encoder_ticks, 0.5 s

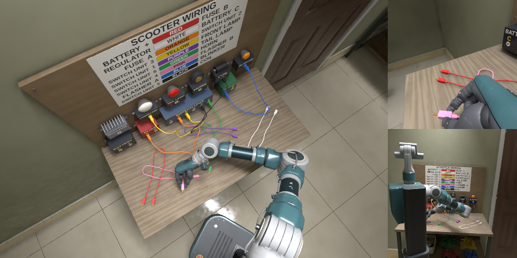R joints -9 56 -8 106 102 -53 -10, 394 -193 65, -28 64 -72, 92 39 -1, 0, tips 16 36 125, 16 57 126, 7 45 62, -10 42 56, -22 42 51. Torso joints 740. Base. Camera 289 -115 1127, 17 -29 -94, -87 -49 0
1942,2684,1956,3250,3211,1446,1932,0,16,36,125,16,57,126,7,45,62,-10,42,56,-22,42,51,740,0,0,2048

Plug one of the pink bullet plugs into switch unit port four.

1657,2764,2157,3347,3015,1743,2380,0,18,62,114,21,30,114,7,45,62,-10,43,56,-21,41,51,740,0,0,2048
